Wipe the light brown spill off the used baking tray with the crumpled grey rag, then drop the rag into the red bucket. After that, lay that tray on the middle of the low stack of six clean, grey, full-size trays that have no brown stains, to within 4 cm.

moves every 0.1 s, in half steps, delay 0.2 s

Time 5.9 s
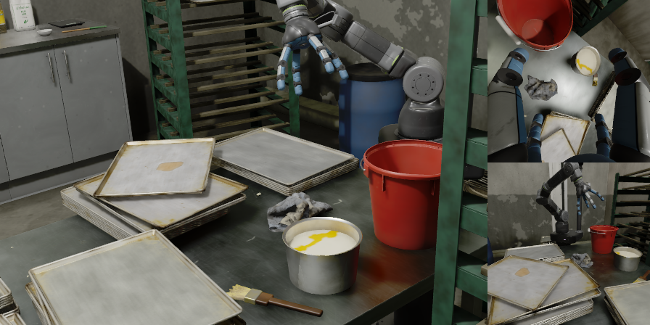C522 R537600616519587454409498459150t500414647i586500647m500586647r414500647e561584720

hold
Re494510499
Re483524495
Re474540491
Re469548487
Rt500501500i499500500m500499500r501500500e470550483
R500502500500502500500t500507500i494500500m500494500r506500500
R500506502500506498500t500512500i488500500m500488500r512500500
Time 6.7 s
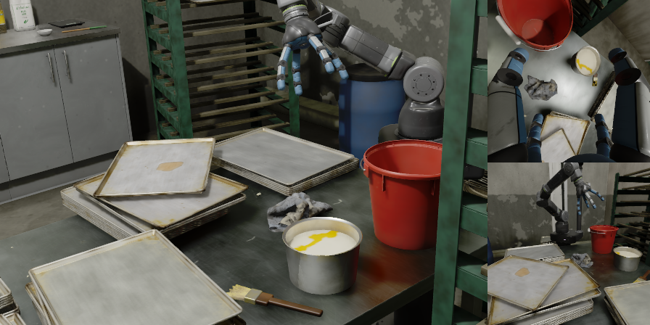C522 R537600616519587454409498459150t500414647i585500647m500585647r415500647e557591718

R499512504497512496500t500511500i489500500m500489500r511500500e495518517
R498518509495518495500t500509499i490500499m500490499r510500499
R498526511493526493500t500506500i490500500m500490500r510500500
R498532513490532492500t500505500i490500500m500490500r510500500
R499538514488538492500t500505500i495500500m500495500r505500500
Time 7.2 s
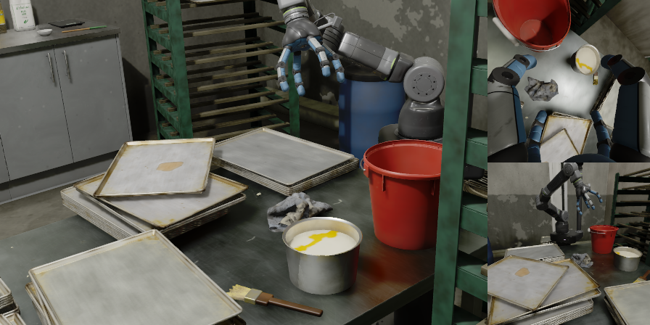C522 R537602617518585451406500466126t500429647i571500647m500571647r429500647e555596722

R499540514488542490500t500506500i496500500m500496500r504500500
R499542514488544490500t500502501i491500500m500491500r509500500
R499542514488544488500t500497500i500500499m500500499r500500499
R497544517488544490500t500502500i501500500m500501500r499500500
R497544517488544490500t500503499i503500500m500503500r497500500
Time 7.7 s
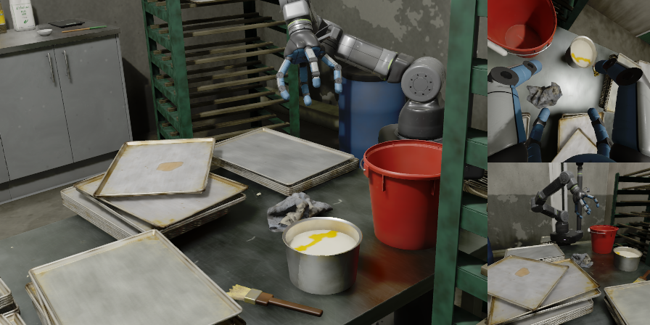C522 R536611620506580440400505496109t500435647i559500647m500559647r441500647e557600736

R497544517488546490500
R499544514488546488500
R499544514488544488500
R499544514488544490500
R499544514488544490500
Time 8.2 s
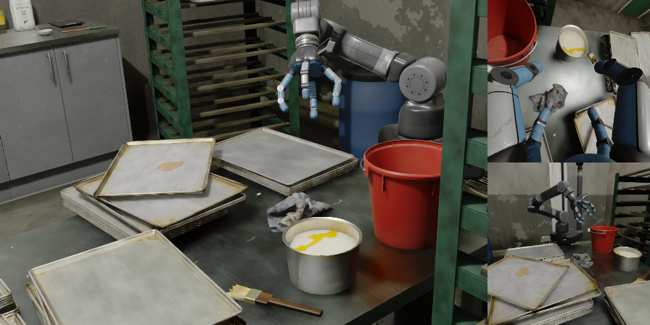C522 R535619622493575434404513525109t500438646i562500647m500562647r438500647e563601749

R499542514488544490500
R499544514488544490500
R499542514488544490500
R499544514488546490500
R499542514488546488500
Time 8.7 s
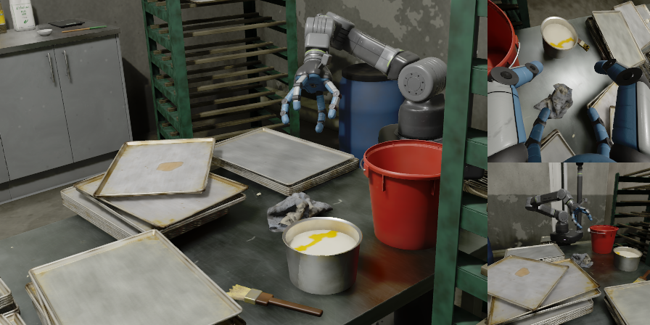C522 R534628625477570433417523552109t500438646i562500647m500562647r438500647e571596756

R498544513488546488500
R498542513488544488500
R500544512488544490500
R499542514486544490500e525456483
R499544514488546490500e514464479
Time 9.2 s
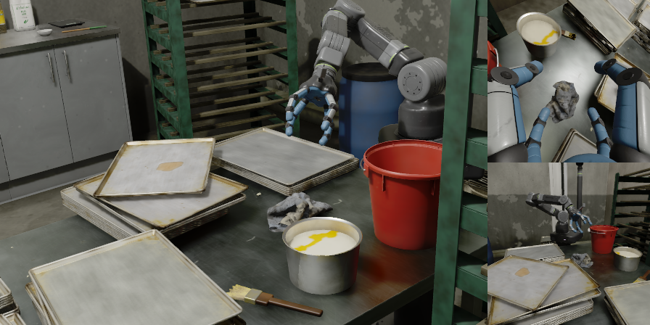C522 R533637628461567437440534573109t500438646i562500647m500562647r438500647e579585756

R499544514488546488500
R498544513488546488500
R498542511488546488500
R498542511488544490500
R498538511488544490500
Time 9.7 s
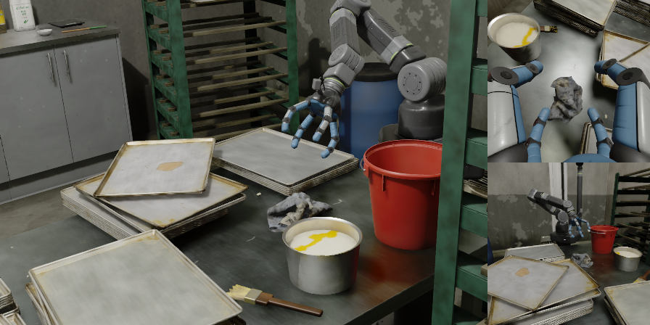C522 R532646631447565446468544584109t500438646i562500647m500562647r438500647e580580752

R498536511488538492500
R499530508491534494500
R498524509493524495500
R499516506495518497500
R499510504497510496500
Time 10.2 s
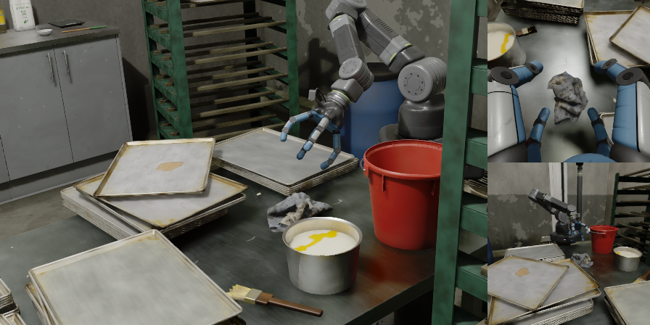C522 R532653634438565457495552585109t500438646i562500647m500562647r438500647e575580746

hold
hold
hold
R500510498t500505500i496500500m500496500r504500500
R497524494500500502500t500506500i495500500m500495500r505500500
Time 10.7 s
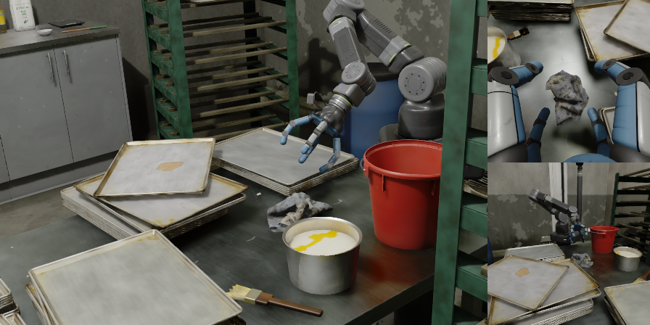C522 R532655634436565459501554584109t500438646i562500647m500562647r438500647e574580745

R490550490499500504500i495500500m500495500r505500500
R485570486497500505500i495500500m500495500r505500500e450542473
R483592483497500505500i495500500m500495500r505500500e437562467
R480602479497500505500t500501500i495500500m500495500r505500500e430576464
R480602481497500505500t500505500i495500500m500495500r505500500
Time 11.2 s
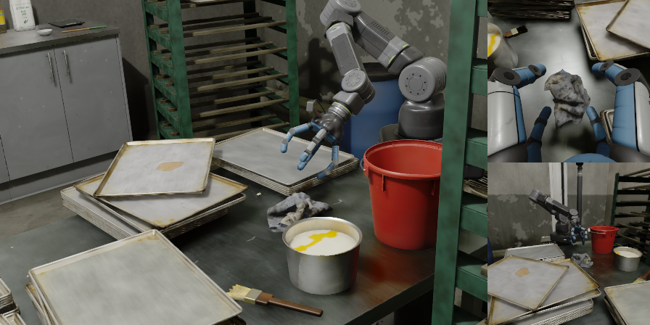C522 R529665632435564459500555584096t500443646i556500647m500555647r445500647e567586741

R481594483i495500500m500495500r505500500
R486578488t500505500i495500500m500495500r505500500
R488564490t500505500i495500500m500495500r505500500
R491546494t500505500i495500500m500495500r505500500
R493532495t500505500i495500500m500495500r505500500
